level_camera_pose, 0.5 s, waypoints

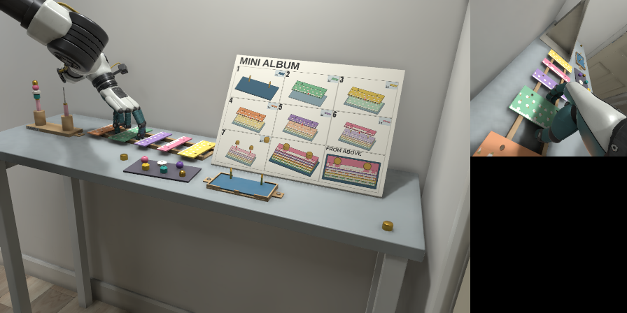R -301 369 1115, 0 100 0, 89 0 -46, 69, tips 15 5 125, 23 88 126, 6 89 126, -10 40 66, -21 39 59. Base. Camera 390, 2 36 93, 100 -4 0
R425592529500600500589500454069t500500500i500500500m500500500r500500500l500500500 B500500500

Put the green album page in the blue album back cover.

R425592529500600500589500455055t500505500i500492500m500490500
